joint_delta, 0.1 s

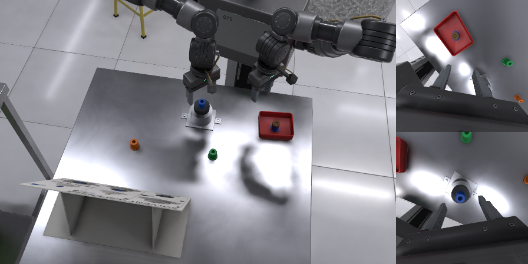R joints 131 8 -102 111 -69 36 139, 416 -39 137, 0 0 -100, 84 -54 0, 75. L joints 138 25 -95 132 -69 41 -94, 347 144 167, 1 0 -100, 89 -45 0, 50. Torso joints 629. Camera 1204 272 1218, -51 -20 -84, -41 91 2

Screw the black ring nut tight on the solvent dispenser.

R553520466451490563497500 L499499499499500499499500
